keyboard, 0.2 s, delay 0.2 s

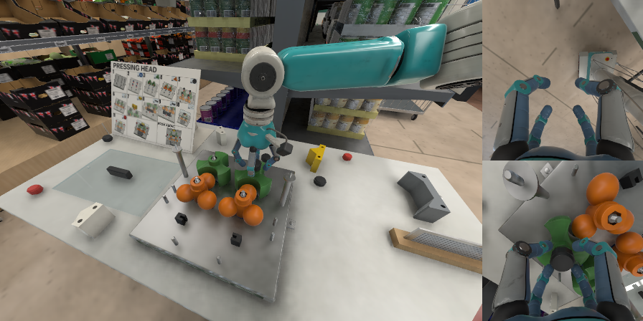R 34 284 300, 0 100 -1, -97 0 25, 44, tips 0 -29 123, 28 0 123, 0 28 123, -29 0 123. L -464 208 -84, 0 100 1, 39 -1 92, 54, tips 0 34 123, 33 0 123, 0 -34 123, -33 0 123. Base. Head -25 42. Camera 1222, 0 67 74, 100 0 0

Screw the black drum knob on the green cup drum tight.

R> q11 x17 thumb 0 11 0 index -10 0 0 middle 0 -11 0 ring 11 0 1
